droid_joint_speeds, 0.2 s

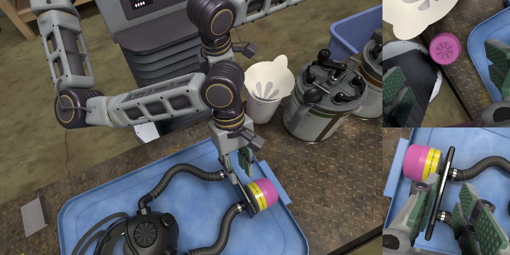R joints 58 13 -54 91 -146 101 52, 658 -9 159, 41 -2 -91, 0 -100 2, 30. L joints 90 33 -84 116 -90 104 -21, 445 66 202, 2 15 -99, 97 -23 -1, 99. Torso joints 235. Camera 815 -145 720, -48 13 -87, 40 91 -9

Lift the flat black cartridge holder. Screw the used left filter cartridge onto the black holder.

[-0.01, 0.02, -0.06, -0.03, 0.01, -0.07, 0.03, 0.73, -0.21, -0.01, -0.30, 0.04, -0.33, -0.29, 0.06, 0.12, 0.030]
